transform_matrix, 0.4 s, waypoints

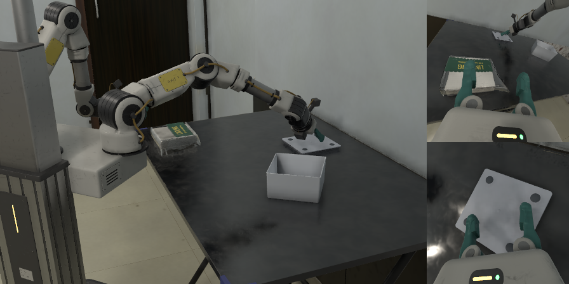R 581 -560 42, 70 -7 -71, -10 -100 0, 72. L 375 -36 137, 46 -87 -15, -88 -47 1, 72. Camera -1036 -1005 673, 83 42 -36, 43 -90 -4
right matrix: 0.705 -0.099 0.703 0.581 -0.071 -0.995 -0.069 -0.560 0.706 -0.001 -0.708 0.042; gripper: 0.072
left matrix: 0.081 -0.883 0.462 0.375 -0.130 -0.469 -0.874 -0.036 0.988 0.011 -0.153 0.137; gripper: 0.072

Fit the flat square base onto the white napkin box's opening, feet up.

right matrix: 0.705 -0.115 0.700 0.575 -0.081 -0.993 -0.081 -0.554 0.704 0.000 -0.710 0.023
left matrix: 0.081 -0.883 0.462 0.375 -0.129 -0.468 -0.874 -0.036 0.988 0.011 -0.152 0.137
